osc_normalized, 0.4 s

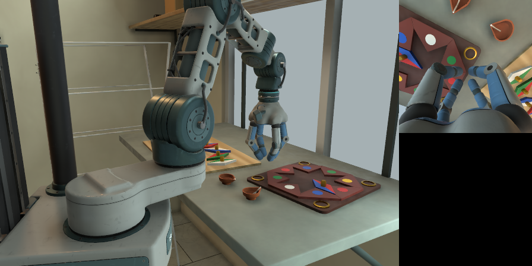R 473 336 76, 1 0 -100, -18 98 0, 24, tips 0 -21 157, 22 0 158, 0 22 158, -22 0 157. Base. Camera 175 -571 368, 10 97 -23, 99 -11 -2

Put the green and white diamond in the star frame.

[-0.426, 0.452, -0.002, -0.009, -0.003, -0.665, 0.71, 0.000, 0.000, 0.000, 0.000, 0.000, 0.000, 0.000, 0.000, 0.000, 0.000, 0.000, 0.000, 0.000, 0.000, 0.000]
